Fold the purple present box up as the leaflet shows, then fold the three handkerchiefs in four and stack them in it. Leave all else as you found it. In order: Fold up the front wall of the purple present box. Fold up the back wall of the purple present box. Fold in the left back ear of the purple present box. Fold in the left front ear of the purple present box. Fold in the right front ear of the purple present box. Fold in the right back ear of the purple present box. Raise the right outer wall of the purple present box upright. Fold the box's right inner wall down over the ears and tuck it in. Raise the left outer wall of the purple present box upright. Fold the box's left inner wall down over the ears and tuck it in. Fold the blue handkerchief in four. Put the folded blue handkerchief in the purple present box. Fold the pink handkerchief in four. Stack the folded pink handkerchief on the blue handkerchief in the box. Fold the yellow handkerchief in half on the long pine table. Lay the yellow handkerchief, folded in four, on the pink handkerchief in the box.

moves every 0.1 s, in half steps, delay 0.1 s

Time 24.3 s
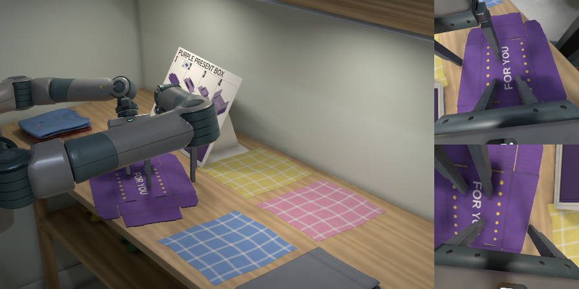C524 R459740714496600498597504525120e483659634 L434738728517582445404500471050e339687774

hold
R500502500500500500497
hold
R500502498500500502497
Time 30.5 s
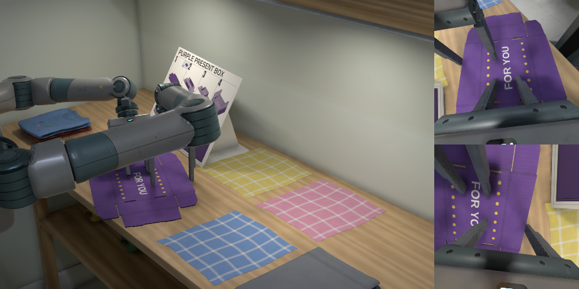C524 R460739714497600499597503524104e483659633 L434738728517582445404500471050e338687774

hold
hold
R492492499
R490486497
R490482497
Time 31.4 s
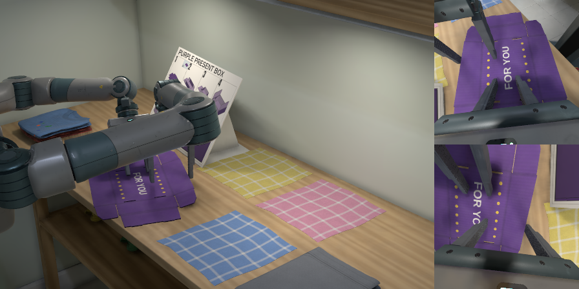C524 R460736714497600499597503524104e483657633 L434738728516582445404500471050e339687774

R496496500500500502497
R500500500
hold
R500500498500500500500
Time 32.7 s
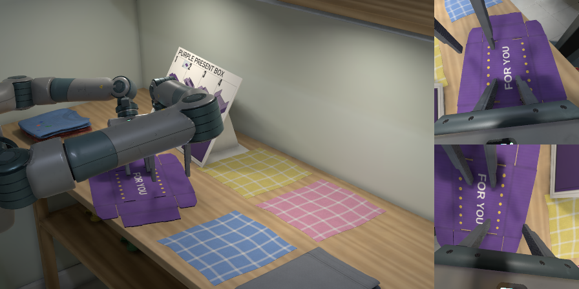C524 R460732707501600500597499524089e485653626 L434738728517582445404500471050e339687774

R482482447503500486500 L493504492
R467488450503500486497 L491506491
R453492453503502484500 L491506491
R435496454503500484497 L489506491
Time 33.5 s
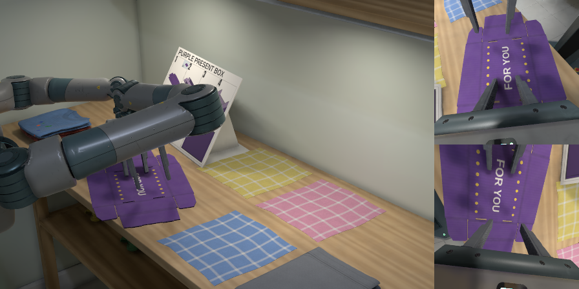C524 R449728693517599504596483523077e485645622 L433738726517582445404500470050e337686775

R382500468503500484500e448470598 L485506489
R382500470503500484497 L485506489
R386500474503500484500 L485506489
R396500477503500484497 L487506491
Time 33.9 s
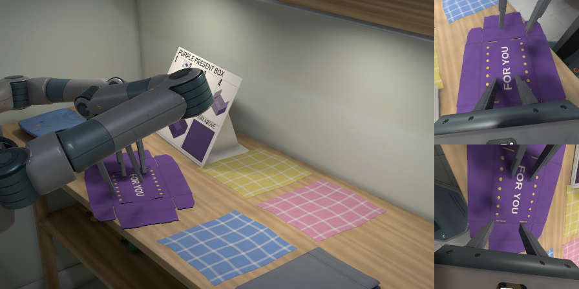C524 R429728687527596507593472523071e477640636 L431738725517582445404500470050e336687775

R406500480503500486500 L487506491
R419500483503500486497 L489506491
R433500484503500488500 L489506491
R445500486503500488497 L491506491
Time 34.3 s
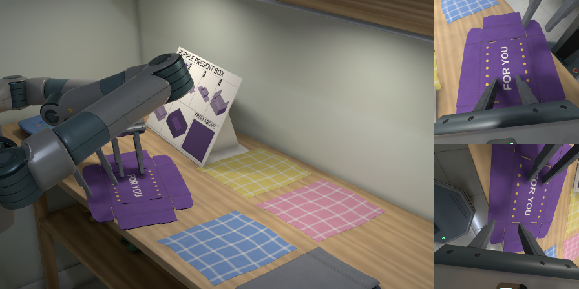C524 R415728684535593508591464522065e465637654 L430738724517582445405500470050e334687776

R457504489503500488500 L491506493
R467514490503500488500
R475524492503500488500 L496508494
R482534493503500488500e451520549
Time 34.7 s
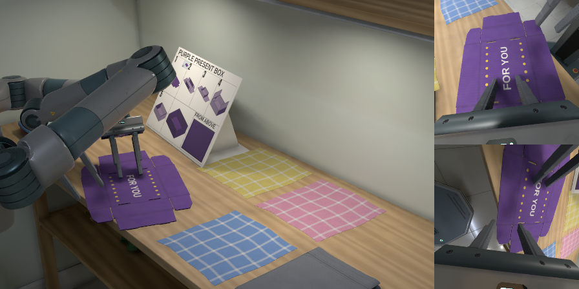C524 R405729682542590510588457521062e454635665 L429738723517582445405500470050e334687776

R486538495503500488500e453524547 L498510496
R490530497
hold
hold
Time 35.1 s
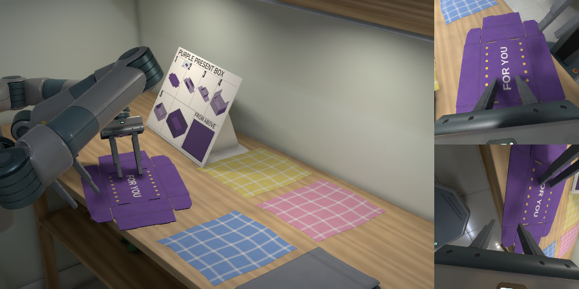C524 R403734682548587511585451521062e446639673 L429738723517582445405500470050e334687776

hold
hold
R506504496
R512510495500498500500
R522516495
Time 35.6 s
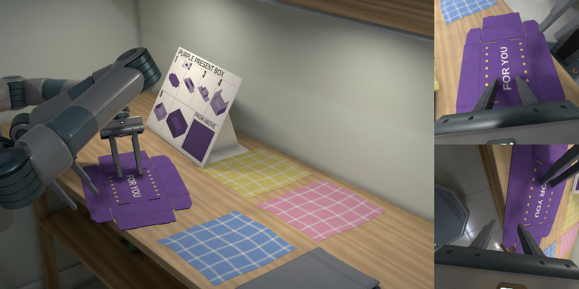C524 R403735682548587512584450521062e445639673 L429738723517582445405500470050e334687776

R528522496500496500500
R532522498
R532522500
R530518502
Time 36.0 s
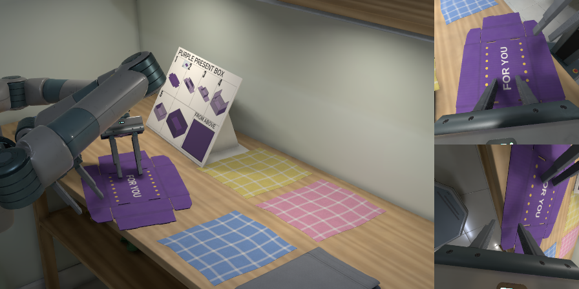C524 R406739681548587512584450522062e449642672 L429738723517582445405500470050e334687776

R524514504
R516508503
hold
hold
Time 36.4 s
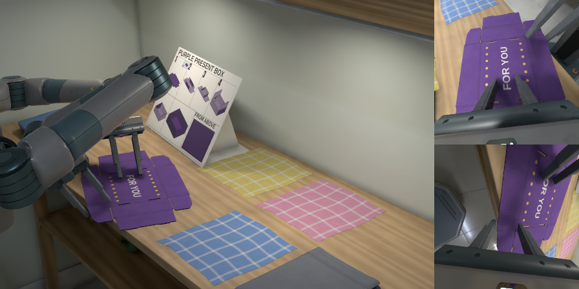C524 R411741682548587512584450522062e453644669 L429738723517582445405500470050e334687776

hold
hold
R502494498
R506490500
R506484500
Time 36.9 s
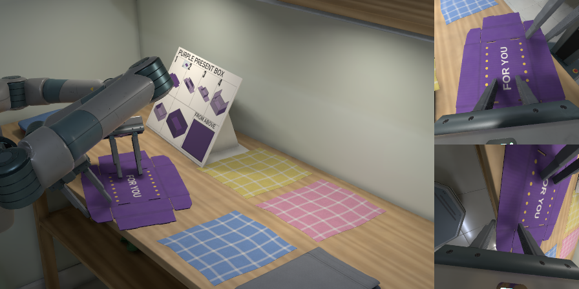C524 R411741682548587512584450522062e453644669 L429738723517582445405500470050e334687776

R504478500
R504472500
R506468500502500500497
R510464501
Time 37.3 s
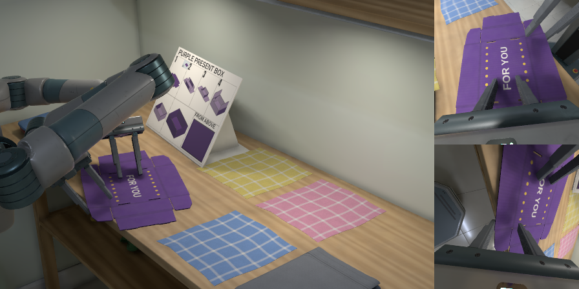C524 R412738682548587512584450522062e454641667 L429738723517582445405500470050e334687776

R514462503e510462473
R518462505e516464469
R520464507
R522466507 L496512496
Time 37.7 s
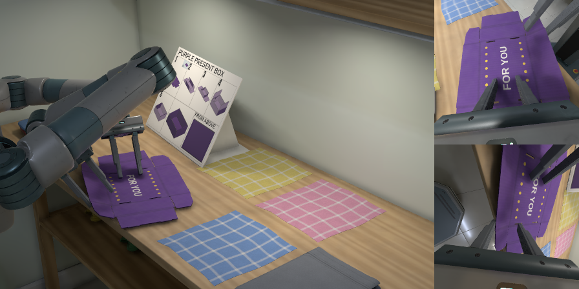C524 R413733682548587513584450523060e455636664 L429738723518582445405500470050e334687776

R527468508
R529472508
R529476508
R527480508
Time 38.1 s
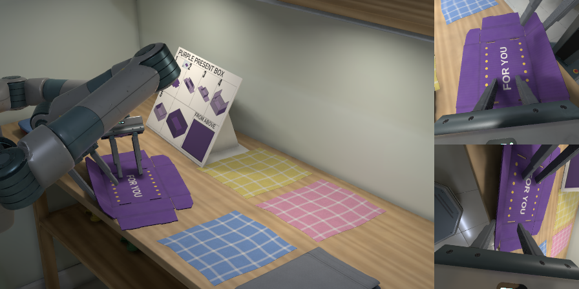C524 R417728683548587513584451523060e458633659 L429738723518582445405500470050e334687776

R527484508
R527486508
R529490508500500498500
R529492508
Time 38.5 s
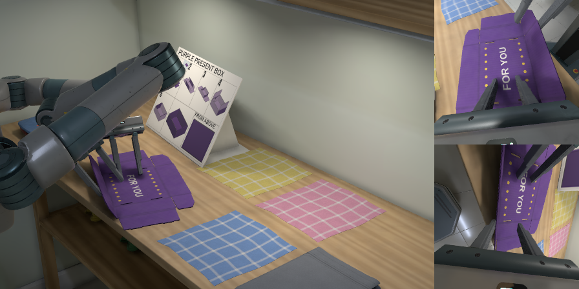C524 R421726684548587512584451523060e461631655 L429738723518582445405500470049e334687776

R527494508
R525496508
R520496507
R518498507
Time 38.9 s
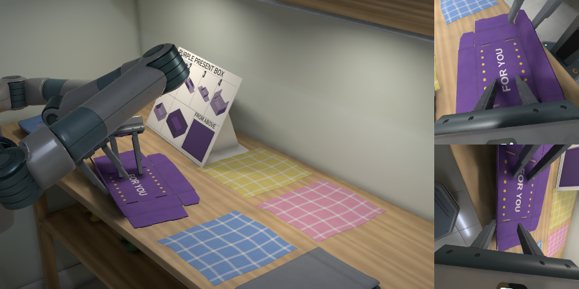C524 R425726686548587512584451523060e464631651 L429738724517582445405500470049e334687776

R514500505
R512500505
R510502503
hold
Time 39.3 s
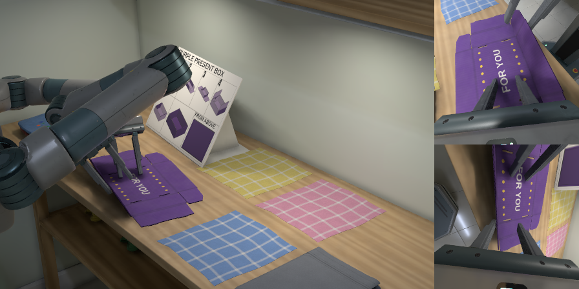C524 R427726686548587512584451523060e466631650 L429738724517582445405500470049e334687776

R506500502
hold
hold
hold
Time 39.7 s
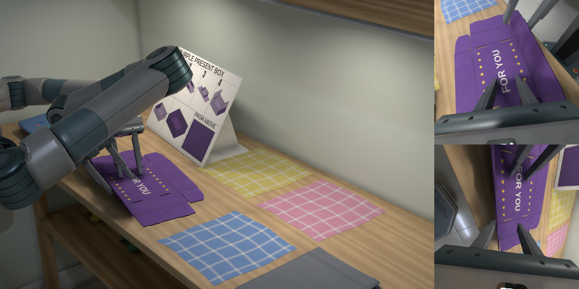C524 R428726686548587512584451523060e466632649 L429738724518582445405500470049e334687776

hold
R498502500502496498496
R496508500502490498500
R490514501502482500495e502508502
R488520501502476500495
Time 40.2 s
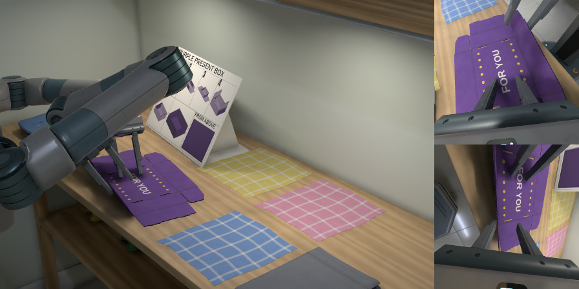C524 R427727686548587514583450525054e466632649 L429738724518582445405501470050e334687776

R488524503502474500495
R488528501500476500495
R490530501500484502495
R492530501498492504495
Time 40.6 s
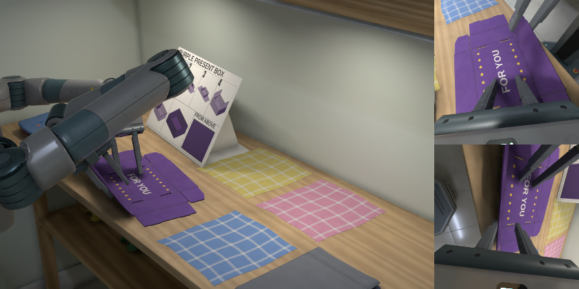C524 R425730687545587520579451536044e467634650 L429738724518582445405500470050e334687776

R494526500498496504495
R496522500498498504495
R498514498498500502495
R500508498500500502495
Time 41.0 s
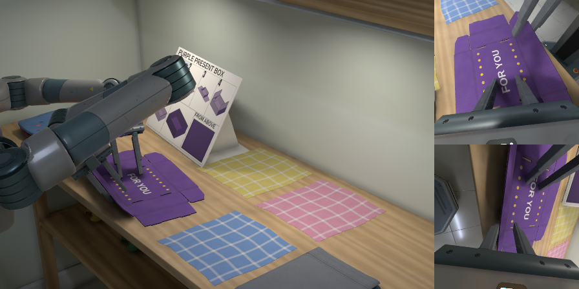C524 R424735687542588520579453539035e468638651 L429738724518582445405500470050e334687776

R502502498500500500495
R502500498500500500495
R502498498500500500495
R500498498500502500495
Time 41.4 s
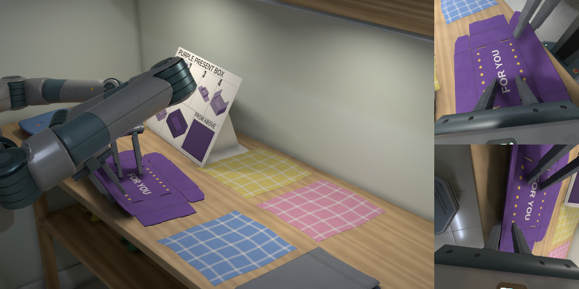C524 R424735687542588520579453539028e468639650 L429738724518582445405500470050e334687776

R500498500500502500495
R500498500500500500495
R500498500500500500495
R500498500502500500495
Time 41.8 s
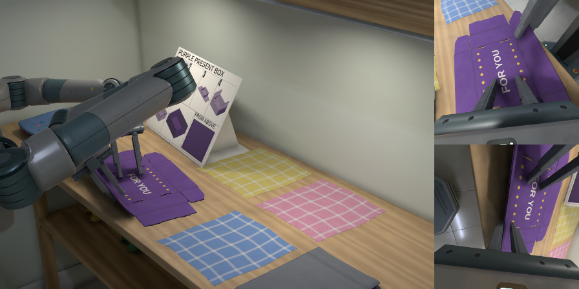C524 R424735687542588520580453539019e468639651 L429738724518582445405500470050e334687776

R500500498502500500495
R500502496500498500496
R500502496500498500497
hold
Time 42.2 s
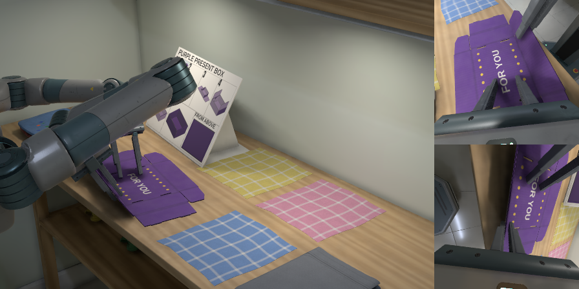C524 R424735687542588521579453539008e468639651 L429738724518582445405500470050e334687776

hold
R500500498500500500497
hold
R500502498500500500497
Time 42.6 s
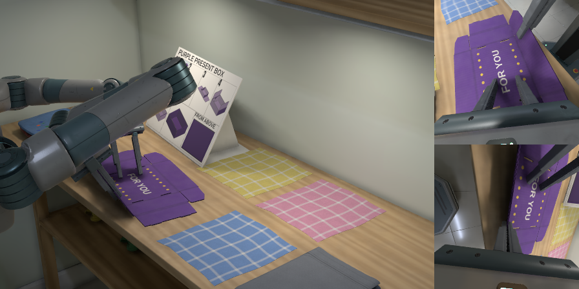C524 R424735687542588521579453539003e468639651 L429738724518582445405500470050e334687776

hold
hold
R500502498498500502505
hold
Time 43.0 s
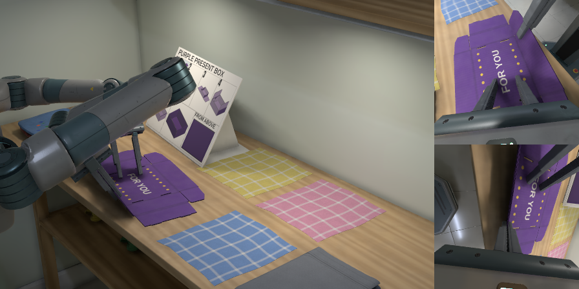C524 R424735687543588521579452539002e468639651 L429738724518582445405500470050e334687776

hold
hold
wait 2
R502500498497502508500
R502500498493502515500e526498464
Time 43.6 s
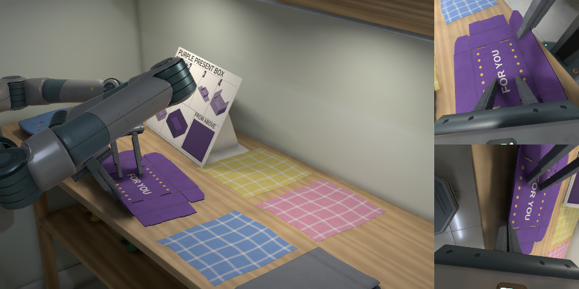C524 R424735687542588521579453539002e468639651 L429738724518582445405500470050e334687776

R504500498488502525500
R504500500484500529500
R506500500482500535500
R506500500480500537500
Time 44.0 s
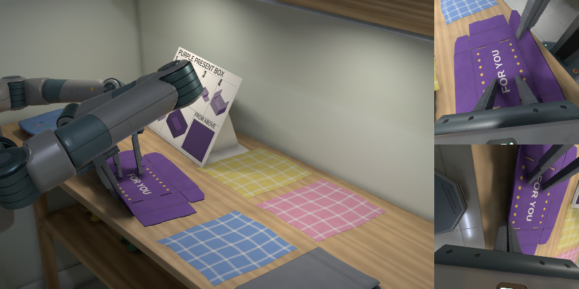C524 R424735687531594515584465542002e472639644 L429738724517582445405500470050e334687776

R506500500481502539500
R506500500481502541500
R506500502481502541500
R506500502481500541500e531536452
